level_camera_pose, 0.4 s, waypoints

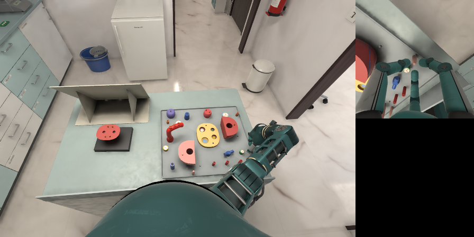R 367 756 366, 0 100 0, 23 0 -97, 23, tips 0 -20 152, 17 10 153, -17 10 153. Base. Head -5 54. Camera 1675, 0 81 58, 100 0 0
R592689342500600500523500403023t500500500i500500500m500500500 B500500500 E500500

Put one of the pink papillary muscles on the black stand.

R592696342501600500523500403024 E501500
